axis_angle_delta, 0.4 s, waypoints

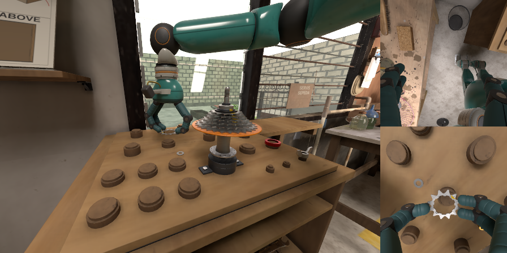R 525 -175 58, -1 0 -100, 82 58 0, 41, tips 0 -30 130, 12 29 131, -12 29 131. L 301 367 361, 0 0 -100, 0 -100 0, 126, tips 0 75 145, 12 -74 147, -12 -74 147. Base. Head -30 16. Camera 180 -46 180, 83 -48 -27, -50 -87 0

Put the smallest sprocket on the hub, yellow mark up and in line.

right position: -5.6 -2.1 7.4; rotation: -0.03 0.08 1.00 30.4; gripper: 2.6; thumb: 0.0 0.3 -0.1; index: 0.0 -0.3 -0.1; middle: 0.0 -0.3 -0.1
left position: 0.0 0.0 0.0
base: 0.0 0.0 0.0
